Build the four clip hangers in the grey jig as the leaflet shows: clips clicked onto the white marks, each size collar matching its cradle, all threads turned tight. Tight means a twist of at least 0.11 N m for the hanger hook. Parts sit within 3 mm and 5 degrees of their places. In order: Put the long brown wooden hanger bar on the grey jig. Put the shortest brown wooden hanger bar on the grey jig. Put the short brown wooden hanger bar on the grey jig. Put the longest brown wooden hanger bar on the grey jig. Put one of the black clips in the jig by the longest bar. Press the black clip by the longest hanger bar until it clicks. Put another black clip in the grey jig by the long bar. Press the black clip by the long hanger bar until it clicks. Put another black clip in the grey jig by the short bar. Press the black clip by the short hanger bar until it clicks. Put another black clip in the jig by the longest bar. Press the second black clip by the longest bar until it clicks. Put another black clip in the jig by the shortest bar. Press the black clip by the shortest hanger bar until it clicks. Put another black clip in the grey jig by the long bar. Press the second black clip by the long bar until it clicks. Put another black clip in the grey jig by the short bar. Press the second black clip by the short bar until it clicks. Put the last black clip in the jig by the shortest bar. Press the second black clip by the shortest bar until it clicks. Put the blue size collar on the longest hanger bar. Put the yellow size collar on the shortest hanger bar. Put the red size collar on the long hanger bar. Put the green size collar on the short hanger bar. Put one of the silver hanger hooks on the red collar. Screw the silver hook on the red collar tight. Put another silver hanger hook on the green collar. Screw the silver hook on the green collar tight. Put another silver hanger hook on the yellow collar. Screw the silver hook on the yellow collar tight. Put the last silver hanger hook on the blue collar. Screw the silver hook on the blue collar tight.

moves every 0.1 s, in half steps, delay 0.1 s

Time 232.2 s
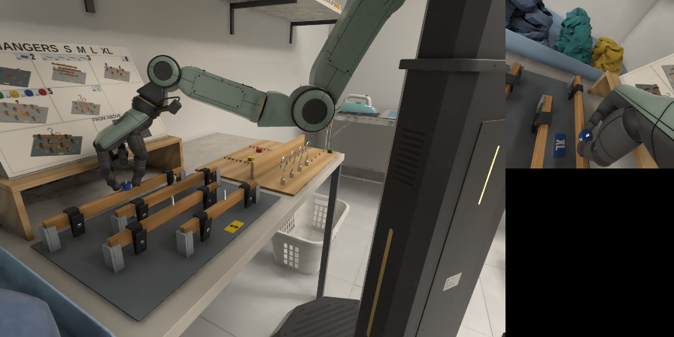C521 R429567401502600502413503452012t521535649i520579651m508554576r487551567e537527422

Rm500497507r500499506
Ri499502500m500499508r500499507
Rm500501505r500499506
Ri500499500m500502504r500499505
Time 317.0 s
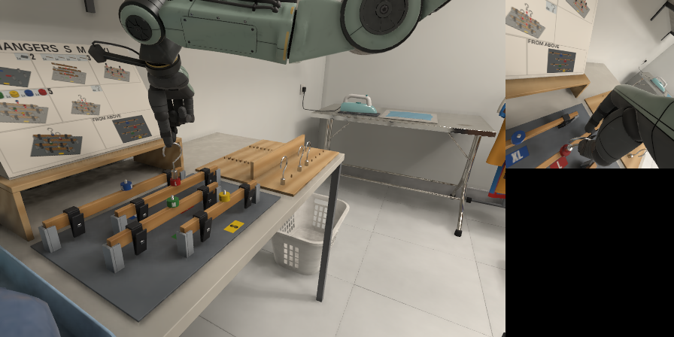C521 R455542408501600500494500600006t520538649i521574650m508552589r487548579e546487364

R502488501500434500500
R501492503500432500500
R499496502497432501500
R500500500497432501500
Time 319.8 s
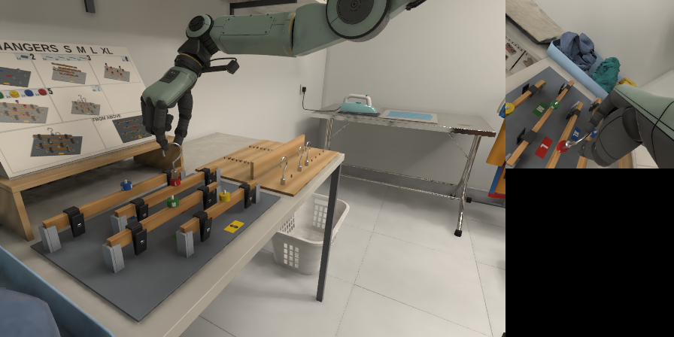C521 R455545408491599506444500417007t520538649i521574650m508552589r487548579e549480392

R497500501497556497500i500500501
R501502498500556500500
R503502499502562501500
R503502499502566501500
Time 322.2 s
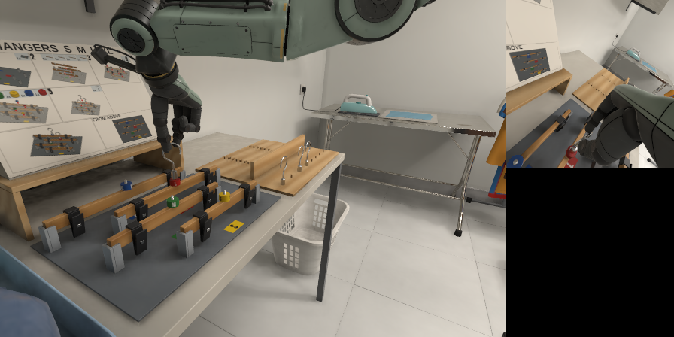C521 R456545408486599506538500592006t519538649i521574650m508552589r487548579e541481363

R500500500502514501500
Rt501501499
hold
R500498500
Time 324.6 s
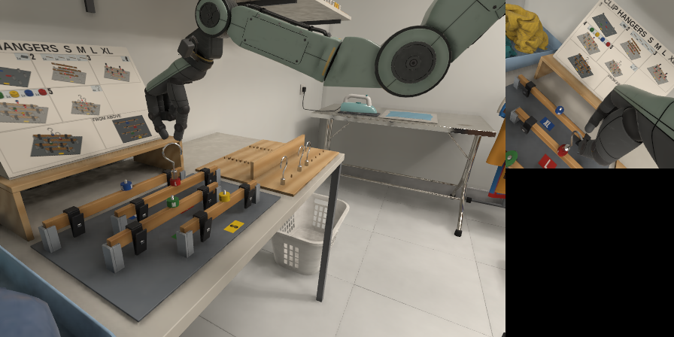C521 R456540408501600501405501532006t519538649i521574650m508552589r487548579e564501374

R500500500497436501500
R500500500496434499500
R500500500496432499500
R498500499498434499500
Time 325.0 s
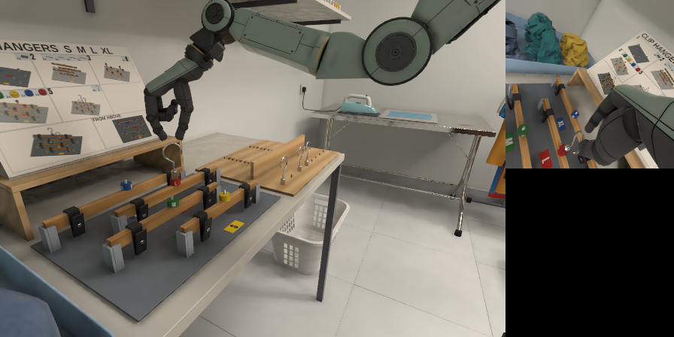C521 R456540408500600501401500483006t519538649i521574650m508552589r487548579e561496381

R500500500498436499500
R502500501499436502500
R503498499505436506500
R503498497509436511500
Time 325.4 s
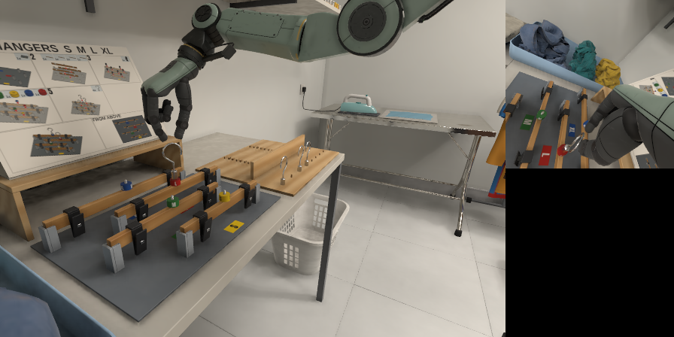C521 R456540408499600501422500437006t519538649i521574650m508552589r487548579e552484390

R506498495513434519500
R509506499514436528500
R511518499514442536500
R506522500509462526500
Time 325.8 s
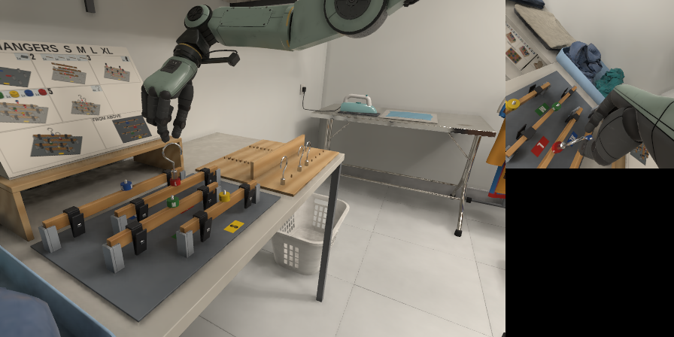C521 R456540408483598507461500408006t519538649i521574650m508552589r487548579e548478393

R500520500499500496500
R493512502491534476500
R492508499488554473500
R494502500489564475500
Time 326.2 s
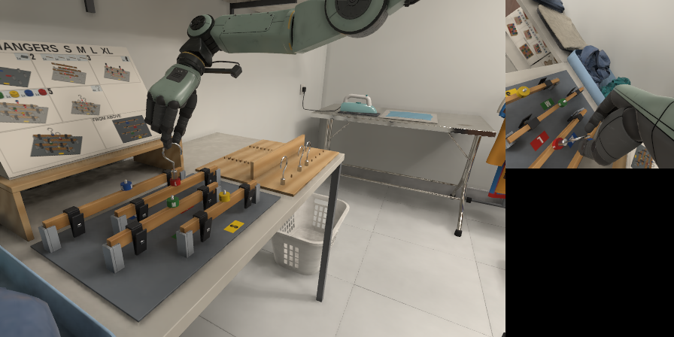C521 R456544408480598506465499406006t519538649i521574650m508552589r487548579e548477393

R495498503486568479500
R497498503485566482500
R499500502490560491500t501500500
R500502500499556497500
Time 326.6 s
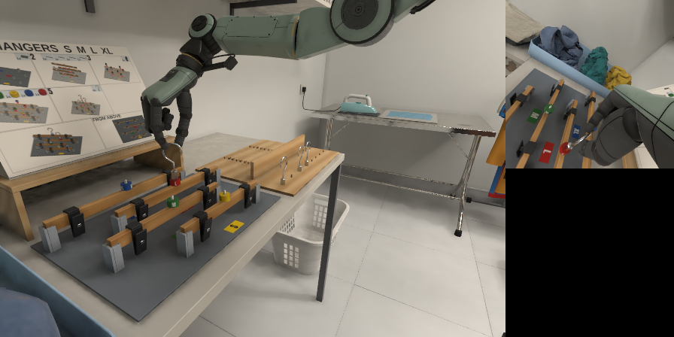C521 R456545408498600502429499430006t519538649i521574650m508552589r487548579e551482391

R501502498502558501500
R501502498502562501500
R500502500500564500500
R500502500502564501500
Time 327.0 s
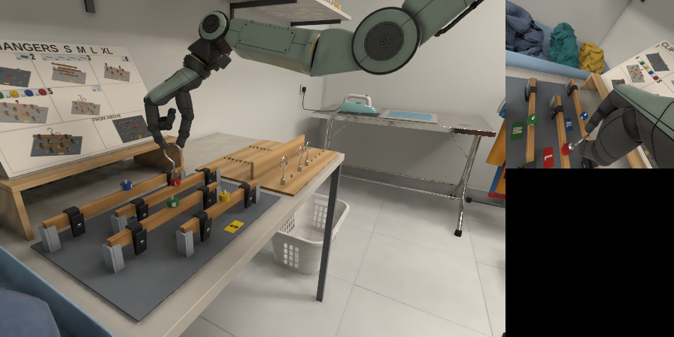C521 R456545408501600499403500474007t519538649i521574650m508552589r487548579e560494383

R500502500502564501500
R501502498502562501500
R501502498503562499500i500501501
R501502498503562499500t501501500
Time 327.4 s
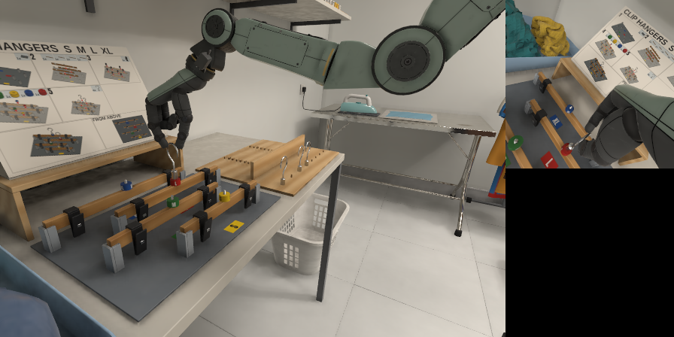C521 R456545408500600499403500523007t519538649i521574650m508552589r487548579e565501375

R500502500501562498500
R500502500501562498500
R498500499503564499500i500499499
R501502498503566499500
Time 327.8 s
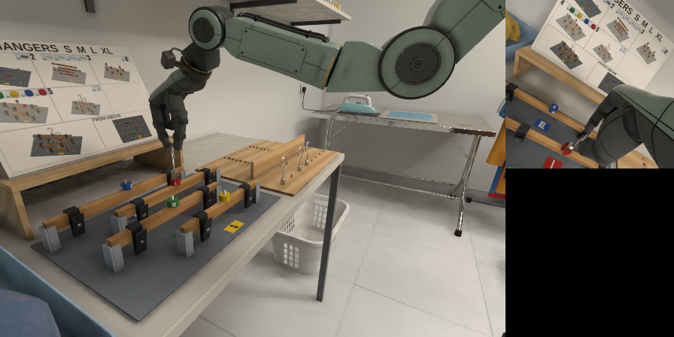C521 R456545408500600498424501565007t519538649i521575651m508552589r487548579e564501369

R501502498501568496500t501501499i500499499
R500500500501570496500
R498500499503568497500
R500500500503562499500
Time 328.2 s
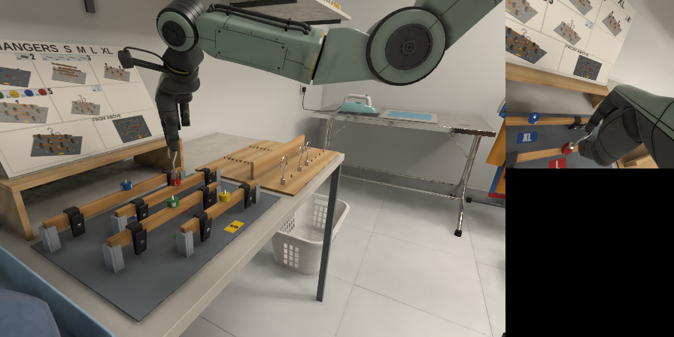C521 R456545408499600499460501592006t520538648i521575650m508552589r487548579e555495365

R501500498501560498500
R505500497501562509500
R505498497503564522500
R505500497506558521500t501500501
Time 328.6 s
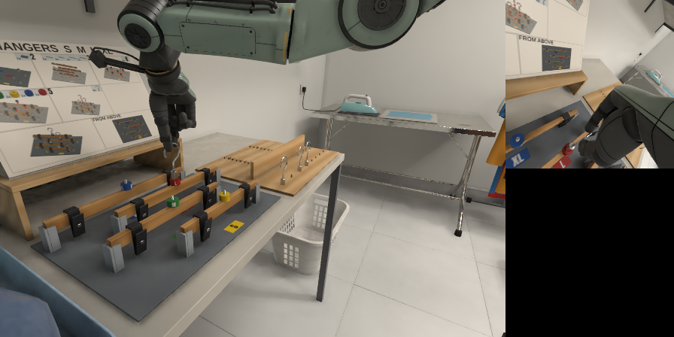C521 R456545408496600500514500599006t520538648i521575650m508552589r487548579e543484364

R503500497506552513500
R503500499504538508500
R500500500501518503500i499499500
hold
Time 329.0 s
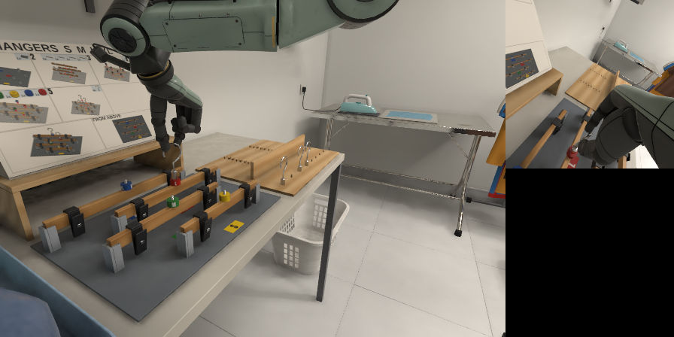C521 R456545408485599508550500587007t520538649i521574650m508552589r487548579e537476363

R502498501t500501500
hold
R500500500
R500500500500498500500t500501499
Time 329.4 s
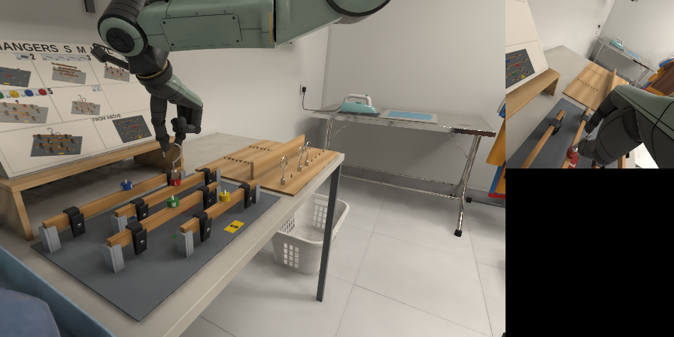C521 R456545408485599509552500586007t520538649i521574650m508552589r487548579e537475363

R500498500499482497500
R499496502497464495500
R499492504495452488500
R495490503494442479500t500499500i500501500
